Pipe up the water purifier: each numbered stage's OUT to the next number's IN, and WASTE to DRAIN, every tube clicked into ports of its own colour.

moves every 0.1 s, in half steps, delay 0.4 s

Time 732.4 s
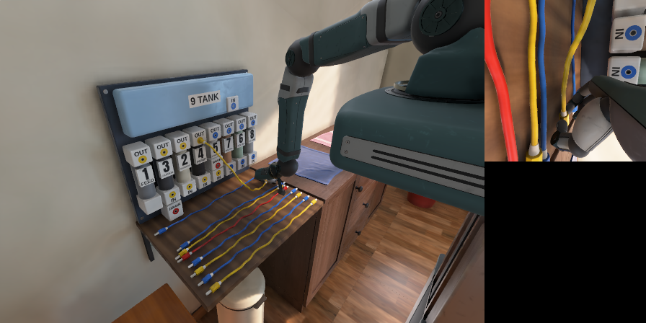C527 R524633469527574561408500540004t518533607i518561608m506544574e542504419

Rm500500497
Rt500505499i501495499m500500497
Rm500500497
R500500500499502502500m500500497
R502500501493504502500t501506498i501494497m500500497
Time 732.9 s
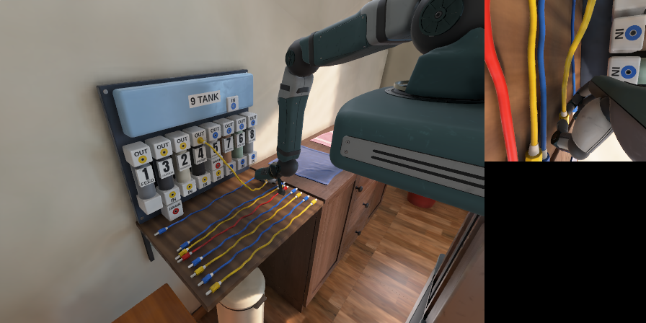C527 R524633469527574561408500540004t518533605i518559607m506544572e542504419

R502500501488508506500m500500497
R500500503483514509500
R500502500480516509500t500506497m500500497
R500500500487510507500
R500500500
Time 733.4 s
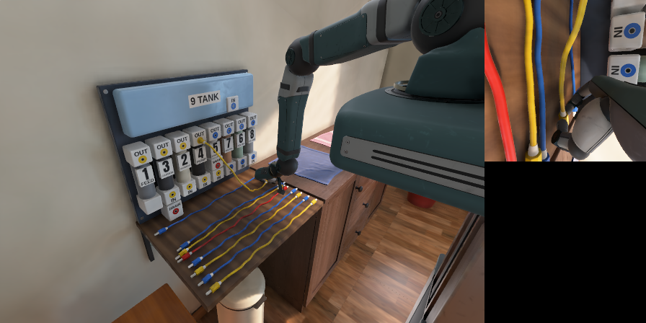C527 R524633469527577557410500543003t518533606i519559608m506544567e542503419

Rm500501498
hold
Rt501509496i501491496m500501500
Rt502518490i503483489m500500502
R500498500t504527482i506475481
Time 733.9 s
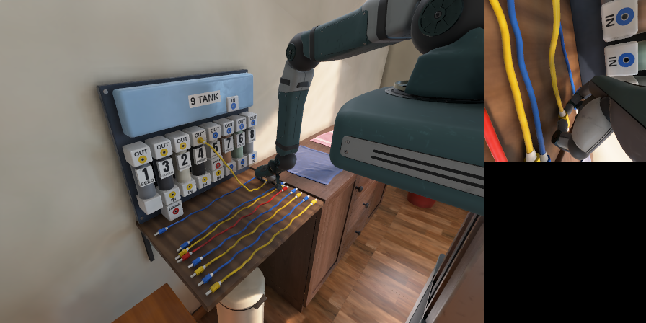C527 R524634469527584548413500550003t518533606i519559608m506544563e542501420

R502488497498500499500t504529479i506474478m500500501
R505474494500498497500t504530478i506473478m500500499
R506458487500490490500
R501448480502482481500
R490452474501470473500i507472477
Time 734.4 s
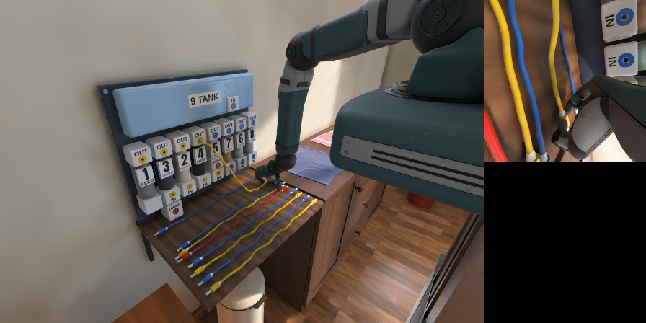C527 R524633469527584548413500550003t518534607i519559608m506545564e542500420

R478462470500460464500
R461464459497454465500
R447464448495452468500
R436468446496452469500
R433474449500450472500
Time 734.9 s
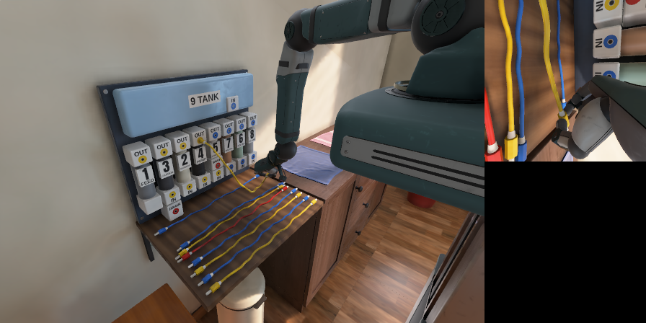C527 R523621463532577555406517530003t519534607i518559609m506545563e539486419

R432480454501450473500
R430484457503448474500
R427488460503448474500
R426490461503448477500
R432492466503452480500
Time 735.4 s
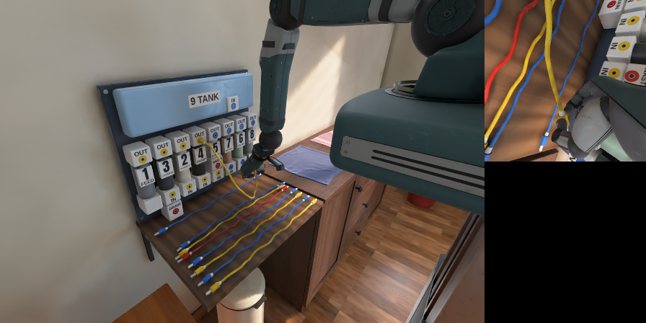C527 R507613450524570567411544487003t519534608i518559609m506545563e527475410

R440494473502458481500
R452496480501466486500
R462496483502474488500
R473496489501482493500
R483498492499488494500
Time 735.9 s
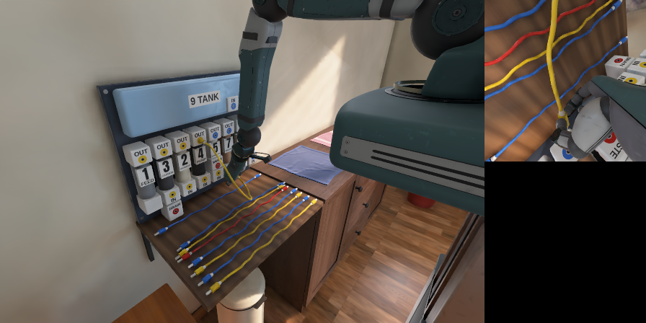C527 R488610442506564577436561453003t519534608i518559609m506545563e517472401

R491500495500494497500
hold
hold
hold
R493494505503494500500
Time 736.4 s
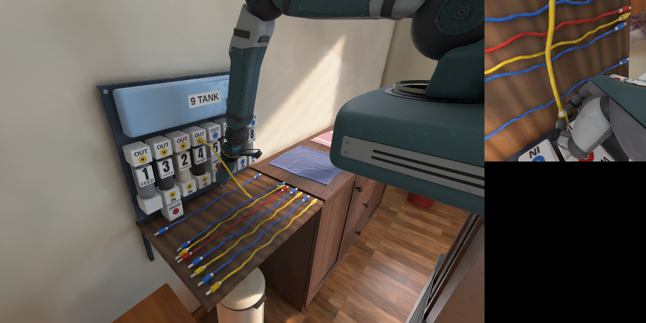C527 R482610439498563577449566445003t519534608i518559609m506545563e514472398

R487492510507488498500
R486494512504490498500
R491498508
R492500507
R492500507
R495500506
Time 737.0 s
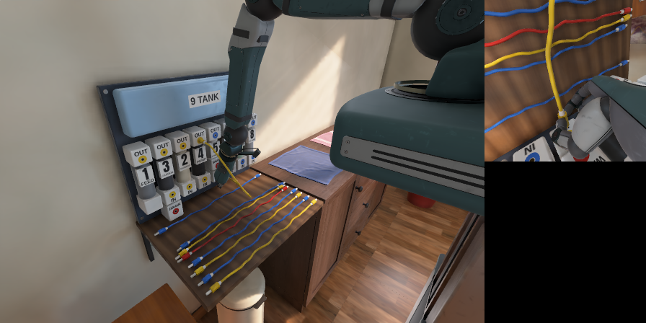C527 R480609440494561579452568444003t519534608i518559609m506545563e514472398

R496500505
R496500505
R495500503
R498500503
hold
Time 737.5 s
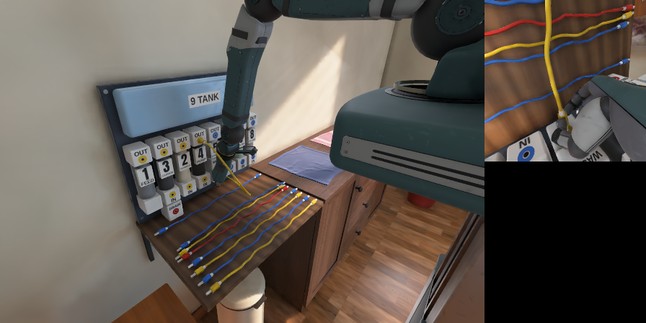C527 R478609442494561579453568444003t519534608i518559609m506545563e514473398

hold
R496498505502500501500
R493496509502500504500
R490496513
R488494516502502501500
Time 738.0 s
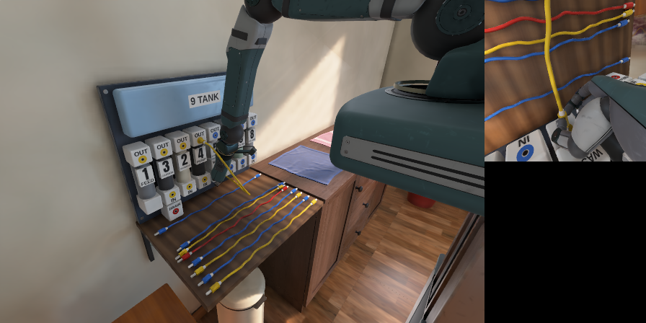C527 R477609443494561579453568444003t519534608i518559609m506545563e514473398

R488494518
R487494520
R485492522
R483492525
R483492525
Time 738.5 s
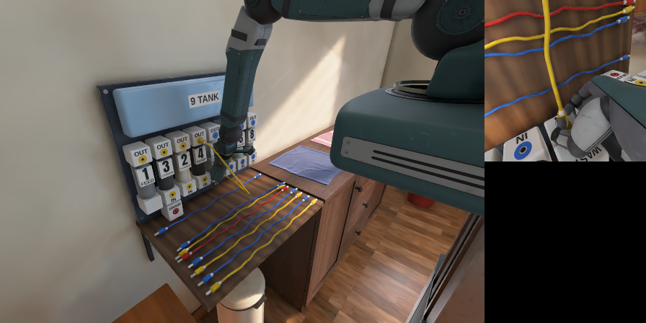C527 R476609444494561579452568444002t520535608i518559609m506545563e514474398

hold
Rt502525480i508470475
Rt502523483i508469474
R498498512t501518488i506474482
R499498507t500506496i502490495
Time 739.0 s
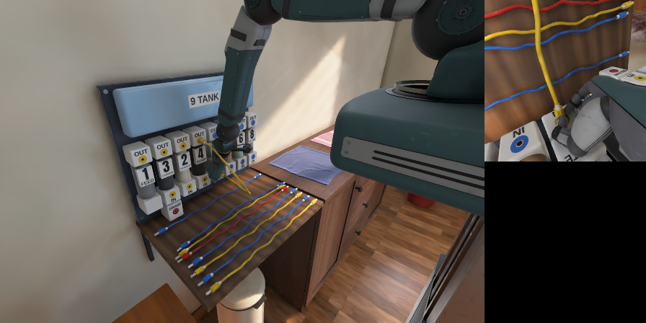C527 R473608446494561579452568444000t520539605i518562610m506545563e514474398

R500498500502500501500t500499500i500501500
Rt500497500i499503500
Rt500495501i499506500
Rt499491503i499505499m500499505
R502502497i500501498m500500506
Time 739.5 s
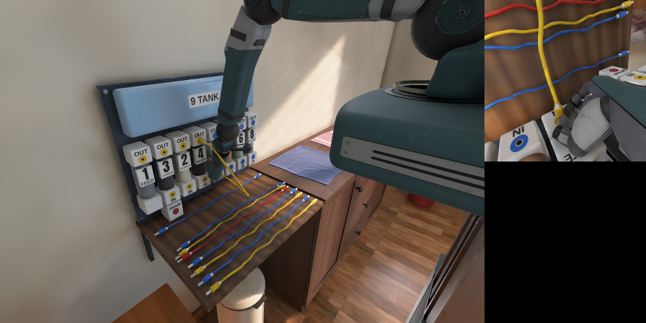C527 R474608446494561579452568444000t520539605i518562610m506545563e514474398

R511506493496508499500t498495501m500500506
R519510489488516498500m500500506
R521510486485520496500i500499500m500499505
R521510486485518496500
R512506492491512498500
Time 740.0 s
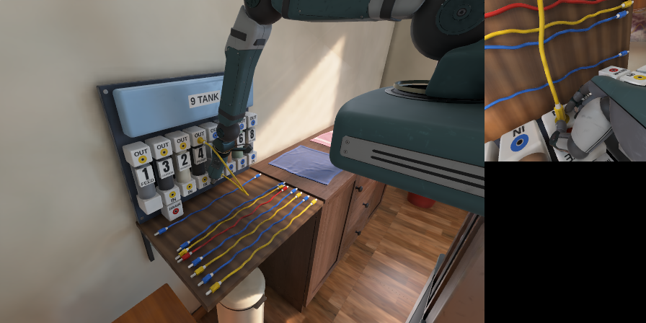C527 R474608446494561579452568444010t519530607i517566608m507544568e514474398

R505502497
hold
hold
Rt500505500i501495500m500500501
hold
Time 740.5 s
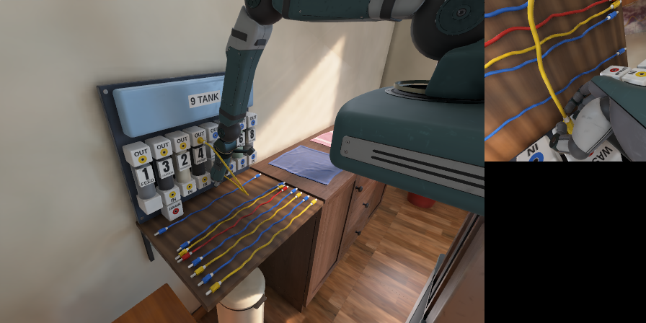C527 R479610442506568573445563445010t517529607i517565608m507543574e514474399

Ri501495500
Ri500495500
Rt500501500i500495500
Rt500501500i500495500
Rt500502500i500499500
Rt500503500
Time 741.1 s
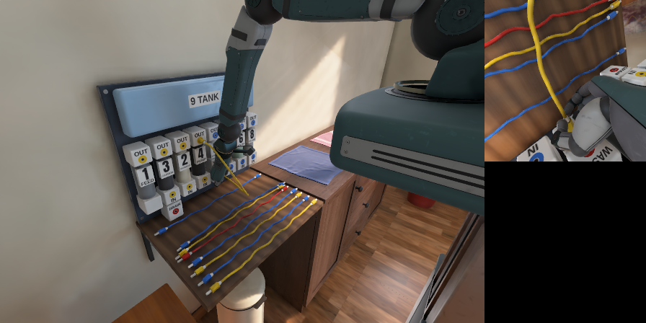C527 R479610442506568573445563445002t517534607i518559608m507543574e514474399

Rt500504500
Ri500500499
Rt501509494i502489493m500500498
Rt503518486i505480486m500500497
Rt504524481i506475481m500500497
Ri506476481m500500497
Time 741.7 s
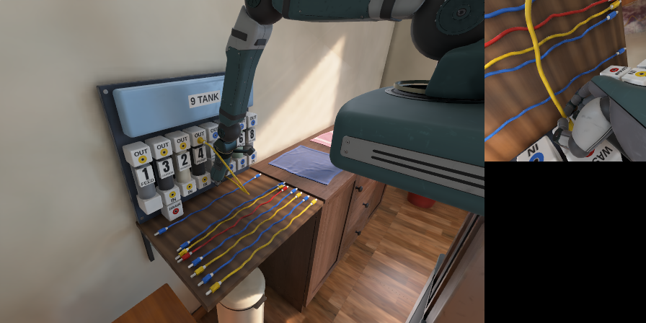C527 R479610442506568573445563445000t517537607i518557609m507543574e514474399

Rt503522483i505477483m500500497
Rt503519487i505480487m500500497
Rt502516490i504483490m500500497
Rt502515491m500500497
R500500500t501513492i503486492m500500497
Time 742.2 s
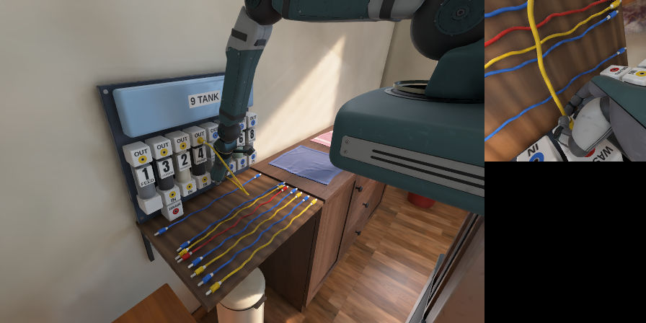C527 R479610443506568573445563445000t518539605i519555607m507543571e514474399

Rm500500497
Rm500500497
hold
Rm500501498
hold
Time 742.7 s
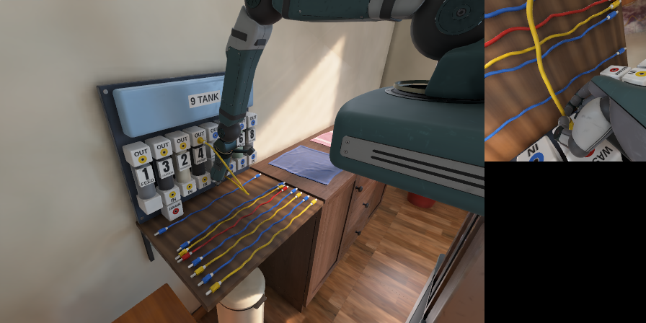C527 R479610443506568573445563445000t518538606i519555608m507543566e514474399

R498498503
R495496506
R493496509t502515491i503484490m500501500
R490496513t502518489i504482488
R489496514t503520486i505479485
R488494516500502500500t503523484i505477483
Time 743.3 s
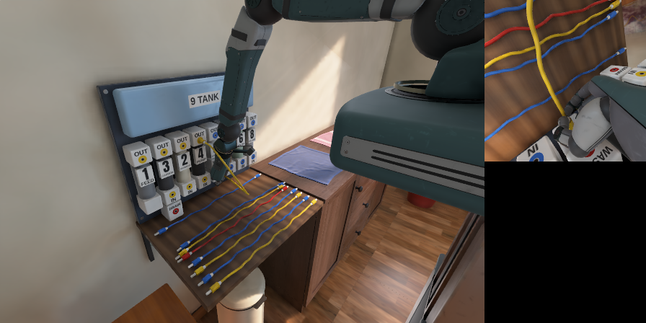C527 R479610443506568573446563445000t518538606i519555608m507544563e514474399

R485494519t504525482i506475481
R483492522t504527479i506474478
Ri506474479
hold
R483492518t504526480
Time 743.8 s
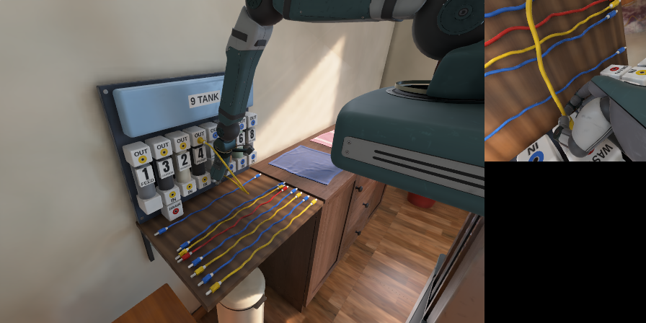C527 R478610443507569572446563445000t518539605i519555607m507545562e514474399

hold
R485492516t504525481i506474480
R491496508t503519488i504481487m500499503
R499498502t500504499i500496497m500498507
R500498500t499492502i498509501m500499507
Rt499489503i498511501m500500505
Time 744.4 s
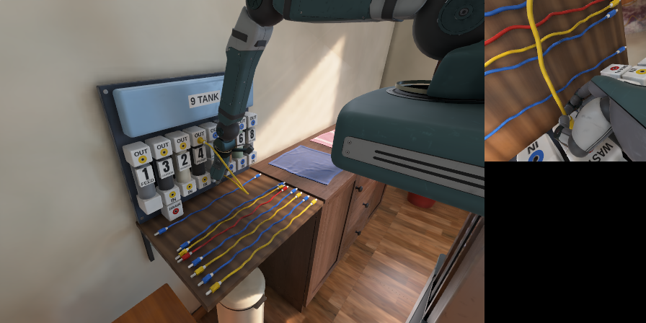C527 R478610444507569572446563445000t518539604i519555607m507545562e515475399

R499500502500500500500t500488503i499511501
R498498499t500494501i499508501m499500502
R498480483500498500500t500499499i500501500m499500504
R501460470i500498500
R521448476499512507500
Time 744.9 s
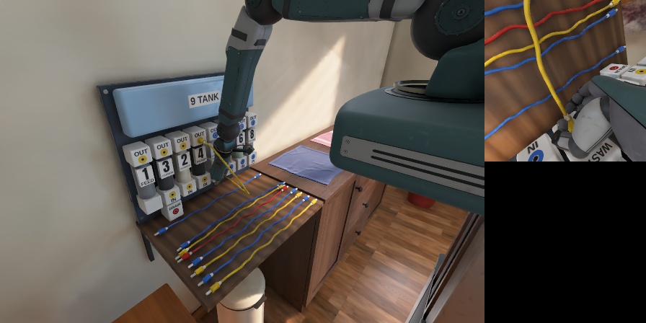C527 R478610444506568573445563445010t517530607i517565608m507544570e514474399

R550446491499528514500
R574456510498544519500
R584470523497554523500
R586480530497558526500
R588484531497558526500
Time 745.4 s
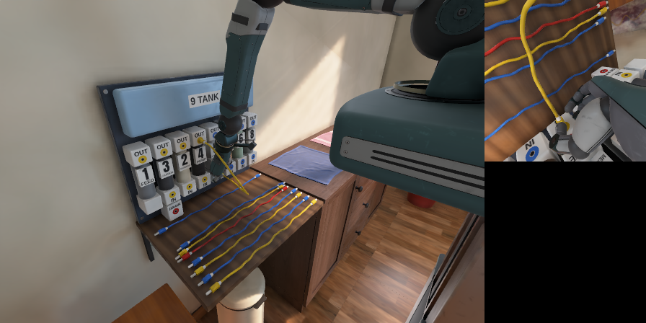C527 R483600439509569572437560450011t517528606i517566608m506544574e517462397

R589486533496558525500
R587492536496558525500
R572518547494558526500
R556542558493558525500
R543558568492556527500
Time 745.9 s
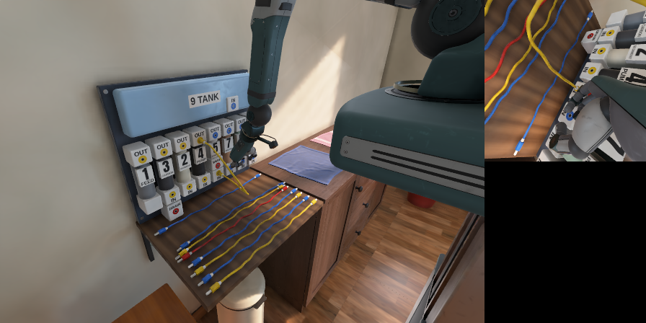C527 R506594445527575560409541490011t517529606i517566608m506544574e529455404

R535564569493554528500
R530566568495554529500
R526562564495554532500
R521554557496548530500
R515544548497540526500
